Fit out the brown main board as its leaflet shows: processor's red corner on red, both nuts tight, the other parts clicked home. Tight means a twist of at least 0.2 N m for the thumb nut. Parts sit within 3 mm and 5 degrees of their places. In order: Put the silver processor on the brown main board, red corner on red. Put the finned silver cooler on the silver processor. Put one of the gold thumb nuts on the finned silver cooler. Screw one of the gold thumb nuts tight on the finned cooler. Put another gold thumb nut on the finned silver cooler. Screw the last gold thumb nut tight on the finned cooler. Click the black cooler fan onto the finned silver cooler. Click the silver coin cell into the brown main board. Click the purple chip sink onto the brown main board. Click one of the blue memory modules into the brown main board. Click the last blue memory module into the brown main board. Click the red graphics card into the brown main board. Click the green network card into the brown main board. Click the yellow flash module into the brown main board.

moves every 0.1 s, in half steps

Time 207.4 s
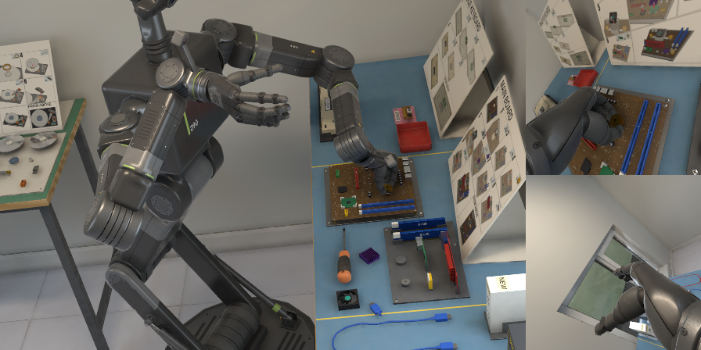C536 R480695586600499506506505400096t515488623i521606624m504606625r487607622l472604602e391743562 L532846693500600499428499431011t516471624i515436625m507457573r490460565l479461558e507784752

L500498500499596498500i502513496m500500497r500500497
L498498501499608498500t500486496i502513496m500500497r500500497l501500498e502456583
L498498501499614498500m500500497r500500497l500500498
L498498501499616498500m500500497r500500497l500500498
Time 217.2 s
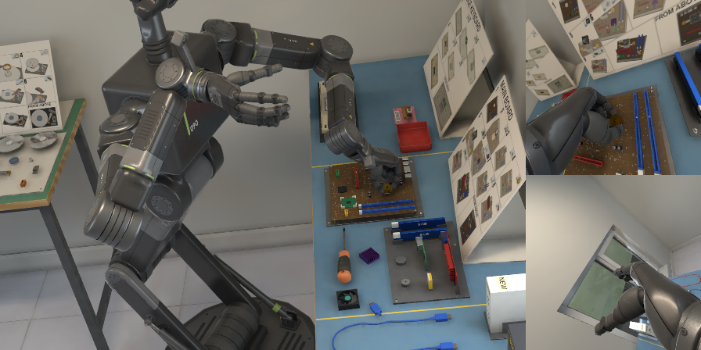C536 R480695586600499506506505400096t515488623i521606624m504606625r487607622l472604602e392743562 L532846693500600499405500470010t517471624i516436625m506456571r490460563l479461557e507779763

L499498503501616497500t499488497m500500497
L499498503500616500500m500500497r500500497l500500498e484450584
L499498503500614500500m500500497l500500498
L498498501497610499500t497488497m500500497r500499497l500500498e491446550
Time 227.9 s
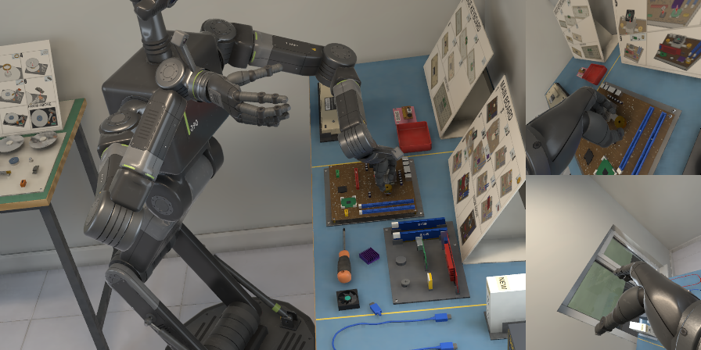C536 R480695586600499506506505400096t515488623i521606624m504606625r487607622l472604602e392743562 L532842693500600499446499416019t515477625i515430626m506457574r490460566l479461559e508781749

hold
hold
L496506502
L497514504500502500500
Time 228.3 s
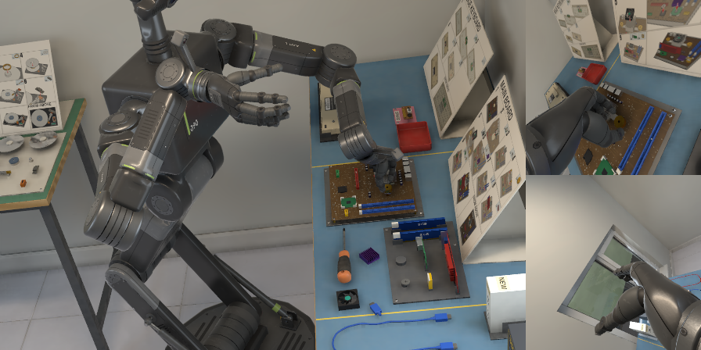C536 R480695586600499506506505400096t515488623i521606624m504606625r487607622l472604602e392743562 L532842693500600499446499416019t515477625i515430626m506457574r490460566l479461559e508781749

L499518503
L499516503
hold
L499502503
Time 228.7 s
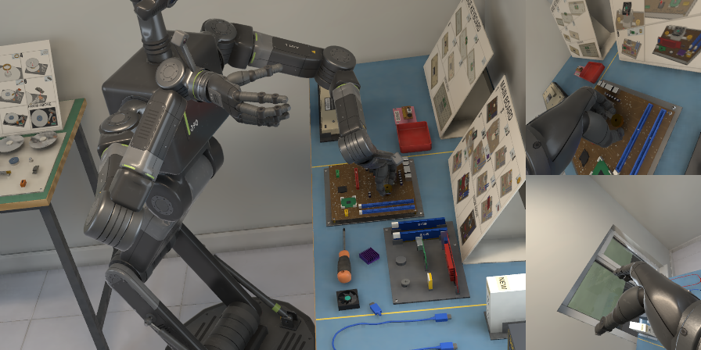C536 R480695586600499506506505400096t515488623i521606624m504606625r487607622l472604602e392743562 L531846694500600499445499416019t515477625i515430626m506457574r490460566l479461559e507783749

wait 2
L498498501500502500500t500497500i500504500
Lt500495500i500506500
L499498503500504500500t500495500i500507500
L499498503500504500500t500495500
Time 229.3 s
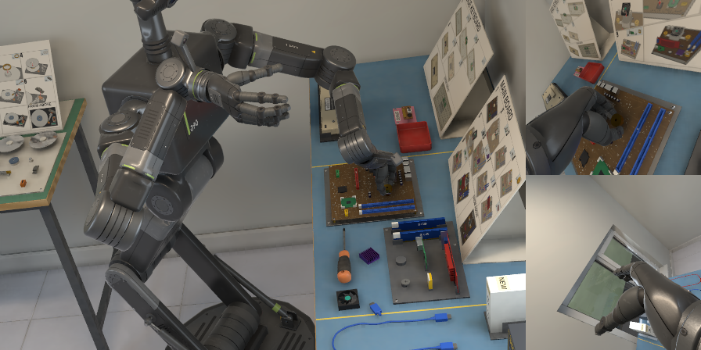C536 R480695586600499506506505400096t515488623i521606624m504606625r487607622l472604602e392743562 L532846694500600499444499417013t515473625i515434626m506457574r490460566l479461559e507783749

L499498503500506500500t500499499i500503499
L499498503500506500500t500494498i501507498m500499499r500500499
L499498503500510500500t501489497i502512496m500500497r500500497l500500498
L498498501500518500500t501486497i502513496m500500497l501500497e505488509
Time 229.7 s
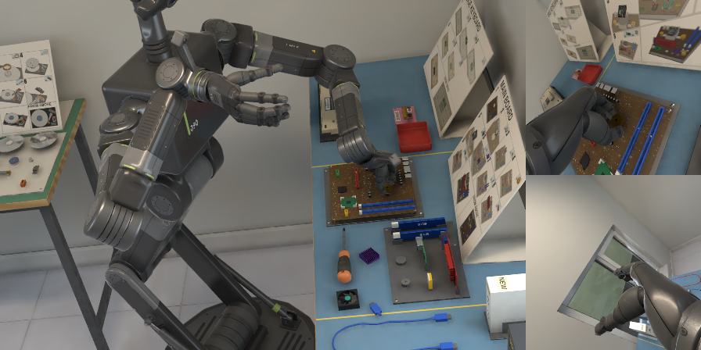C536 R480695586600499506506505400096t515488623i521606624m504606625r487607622l472604602e392743562 L532846694500600499441500419012t515473624i515436626m506456574r490460566l479461559e508782750

L498498501500528500500m500500497r500500497
L498498501500532500500t500489497i502511497m500500497r500500497l501499497
L499498503500522500500t499491498i501510498m500500497r500500497
Lt498490497i502511497m500500497r500500497l500500498
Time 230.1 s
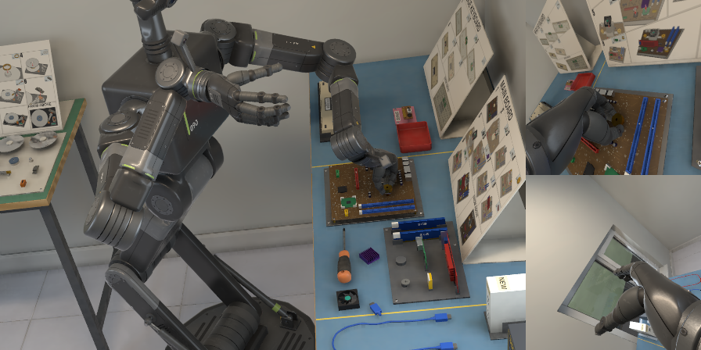C536 R480695586600499506506505400096t515488623i521606624m504606625r487607622l472604602e392743563 L531846694500600500427500432011t517471624i515436625m506456570r490460562l480461555e508780753

Lt498489497i502513496m500500497r500500497l500500498
L500498500t498488497m500500497l500500498
L500498500497504499500t499484495i503517494m500500497r500499498l500499498
L500498500497516499500t500471489i505529487m500499498l500499499
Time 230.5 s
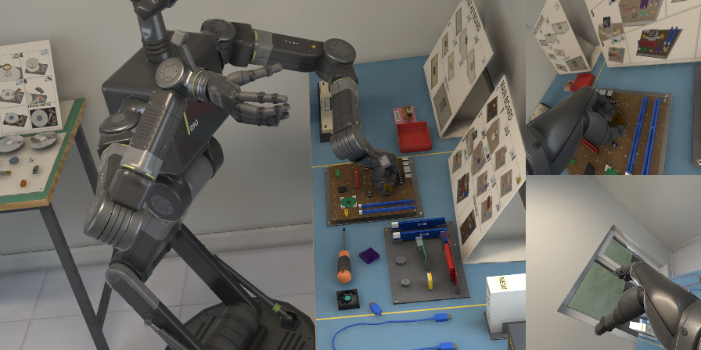C536 R480695586600499506506505400096t515488623i521606624m504606625r487607622l472604602e392743563 L531846694500600500425500433010t517471624i515437625m506456565r491460558l479460552e508780754

L500498500500528500500t502460481i508539479r499498499
L502496499500530500500i508539478m500499499l500499499
L504498498500524500500t502460480i507540477r499499499
L504498498499514498500i509540477m500500499r500499499l500499499
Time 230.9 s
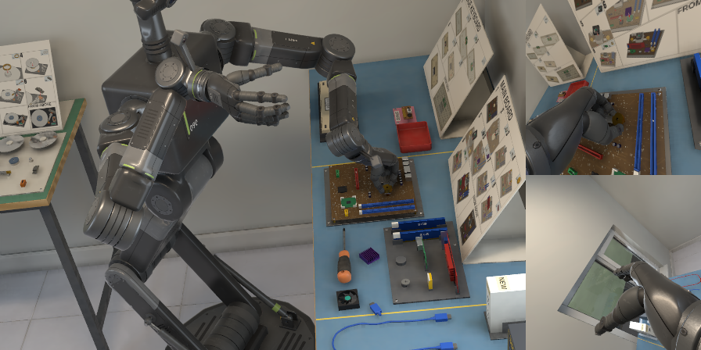C536 R480694586600499506506505400096t515488623i521606624m504606625r487607622l472604602e392743563 L531846694499600500415499447009t517470624i515437625m506455564r490458557l478459551e508778757

hold
hold
L504498498498512501500
L504498498498522501500e503484514
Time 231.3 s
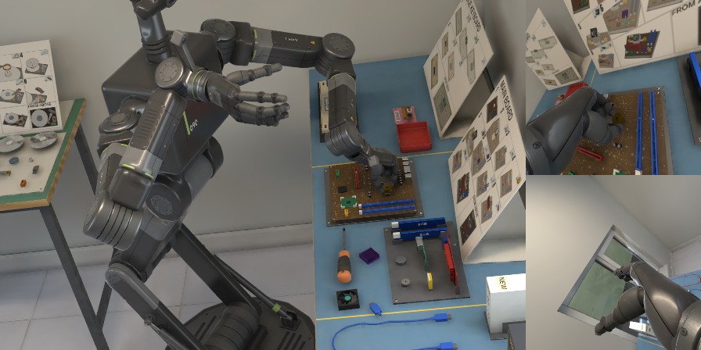C536 R480695586600499506506505400096t515488623i521606624m504606625r487607622l472604602e392743563 L531846694500600500413500451009t518469624i515437625m506455563r490458556l478458551e508778758

hold
L503496496499508498500
hold
hold
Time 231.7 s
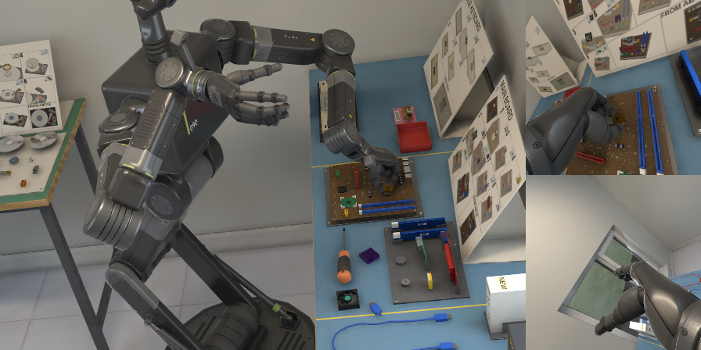C536 R480695586600499506506505400096t515488623i521606624m504606625r487607622l472604602e392743563 L531846694500600500409500458009t518469624i515437625m506455563r490458556l478458551e509776760

L504498495498512501500t499461481r500499499
L505498497498520501500
L503496496499516498500
L503496496499508498500
